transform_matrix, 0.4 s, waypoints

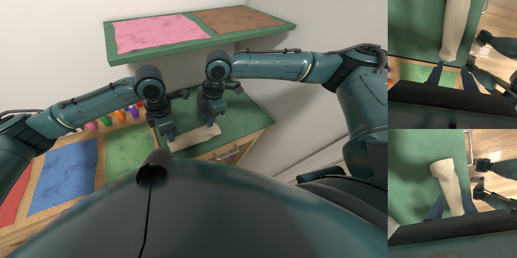R 402 -138 925, -1 5 -100, -98 -17 0, 41. L 372 12 924, 1 -5 -100, -99 -17 0, 43. Base. Head -13 54. Camera 100 -16 1307, 57 -13 -81, -22 -97 0
right matrix: 0.174 -0.985 -0.006 0.402 -0.983 -0.174 0.051 -0.138 -0.051 -0.003 -0.999 0.925; gripper: 0.041
left matrix: 0.168 -0.986 0.009 0.372 -0.984 -0.168 -0.054 0.012 0.055 0.000 -0.999 0.924; gripper: 0.043
base: 0.000 0.000 0.000
head: -0.226 0.945

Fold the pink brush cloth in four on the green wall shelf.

right matrix: 0.173 -0.985 -0.005 0.402 -0.984 -0.173 0.051 -0.138 -0.051 -0.003 -0.999 1.029
left matrix: 0.168 -0.986 0.010 0.372 -0.984 -0.168 -0.054 0.012 0.055 0.000 -0.999 1.027
